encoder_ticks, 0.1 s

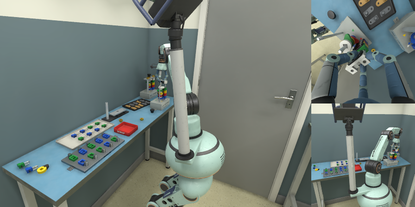R joints 56 40 52 11 86 17, 354 -493 221, 1 7 -100, 27 -96 -6, 26, tips 0 -22 146, 13 8 144, -22 13 146. Torso joints 244. Base. Camera -291 897 597, 41 -84 -36, -89 -45 3
2688,2499,2638,2169,3031,2246,26,0,-22,146,13,8,144,-22,13,146,244,0,0,2048

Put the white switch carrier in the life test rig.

2688,2502,2642,2172,3025,2235,11,-1,-10,141,4,5,140,-4,-1,137,244,0,0,2048
